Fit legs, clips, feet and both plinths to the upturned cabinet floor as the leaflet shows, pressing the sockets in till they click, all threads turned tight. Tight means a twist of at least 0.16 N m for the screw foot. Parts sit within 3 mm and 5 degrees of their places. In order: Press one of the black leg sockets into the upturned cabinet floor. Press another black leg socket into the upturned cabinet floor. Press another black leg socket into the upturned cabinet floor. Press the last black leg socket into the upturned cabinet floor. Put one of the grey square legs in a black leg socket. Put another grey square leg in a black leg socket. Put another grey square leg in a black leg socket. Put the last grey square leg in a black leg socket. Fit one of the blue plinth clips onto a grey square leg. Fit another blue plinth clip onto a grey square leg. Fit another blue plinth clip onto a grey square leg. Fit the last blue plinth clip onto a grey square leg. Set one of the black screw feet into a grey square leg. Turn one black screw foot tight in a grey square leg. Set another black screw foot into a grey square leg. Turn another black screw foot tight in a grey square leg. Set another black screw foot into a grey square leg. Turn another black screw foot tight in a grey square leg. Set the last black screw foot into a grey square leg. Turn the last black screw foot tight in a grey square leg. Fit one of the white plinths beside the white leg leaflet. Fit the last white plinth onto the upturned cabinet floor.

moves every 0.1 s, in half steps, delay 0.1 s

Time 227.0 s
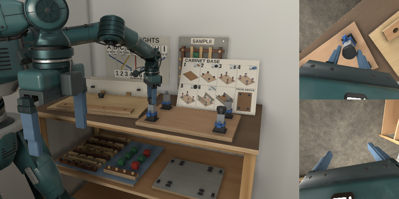C516 R459550358499600501535500594110e388505336 L501588539500600500471500596048e467504479

L500500500500612500500
L500500500500614500500
L500500500500614500500
L500500500500614500500e501484509
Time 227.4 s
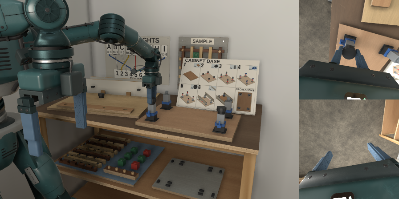C516 R459550358499600501535500594110e388505336 L501588540500600500550500587038e467503480

L500500500500614500500
L500500500500612500500
L500500500500612500500
L500500500500614500500
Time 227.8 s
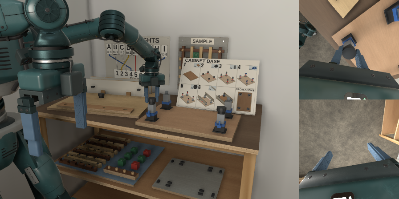C516 R459550358499600501535500594110e388505336 L501588540500600500598500522038e467500481

L500500500500614500500e501482512
L500500500500612500500
L500500500500614500500
L500500500500612500500
